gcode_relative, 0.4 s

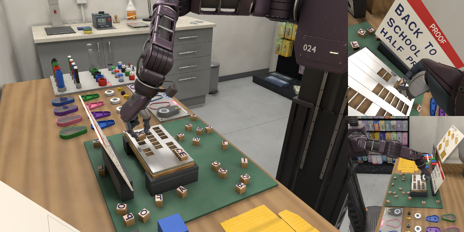R 531 -250 109, -24 -4 -97, 94 -25 -22, 8, tips 14 24 104, 13 52 105, 6 38 53, -8 36 47, -18 35 43. Base. Camera 867 297 491, -57 -68 -46, -77 64 0

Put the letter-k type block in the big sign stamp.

G91 G1 X-2.2 Y-2.7 Z-11.1 A-0.3 B-0.1 C0.1 S0.0
